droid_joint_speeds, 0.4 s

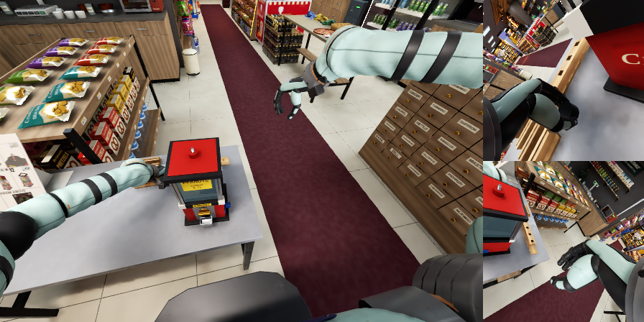R joints 102 82 -90 109 111 -57 36, 508 -233 383, 0 0 -100, 87 49 0, 22, tips 13 22 104, 18 57 105, 4 57 105. L joints 59 41 -76 66 67 -35 35, 594 185 44, 0 0 -100, -91 41 0, 25, tips 13 -19 104, 17 -56 106, 3 -57 105. Torso joints 306. Base. Head -12 45. Camera 107 -17 673, 64 -15 -75, -21 -98 1

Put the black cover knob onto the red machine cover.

[0.00, 0.00, 0.00, 0.00, 0.00, 0.00, 0.00, 0.72, 0.000, 0.000, 0.000, 0.000, 0.000, 0.000, 0.000, 0.000, 0.000, 0.10, 0.52, 0.11, 0.95, -0.22, -0.64, 1.01, 0.89, 0.002, -0.009, -0.003, 0.002, 0.008, -0.002, 0.000, 0.004, -0.001, -0.001, 0.000, 0.000, 0.000, 0.00, 0.00]
